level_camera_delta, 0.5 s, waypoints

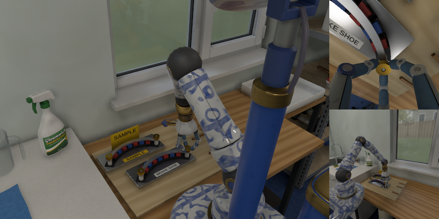R 107 824 960, 9 100 -1, 69 -6 72, 23, tips 0 -20 146, 15 10 146, -18 9 147. Base. Camera 905, 1 55 83, 100 -1 0

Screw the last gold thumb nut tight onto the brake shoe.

R500500501499635499485t500517491i482487489m522489487 B500500500
